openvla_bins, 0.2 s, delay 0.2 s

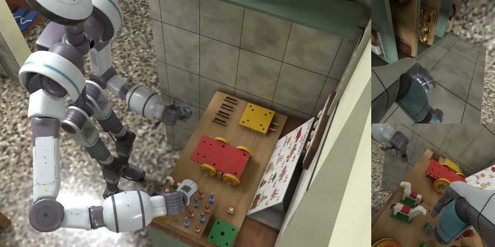R 3 325 1775, 2 54 84, 56 -71 44, 12, tips 22 35 153, 23 80 155, 9 54 93. L -39 -101 2292, -15 -59 79, -73 -48 -49, 56, tips 22 -19 153, 30 -96 155, 6 -96 154. Base. Camera 2585, -3 -54 -84

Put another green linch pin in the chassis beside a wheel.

128 130 132 128 128 128 20 128 130 128 128 126 128 128 128 128 128 128 128 128 128 128 120 128 128 128 128 128 128 128 128 128 128 128 128
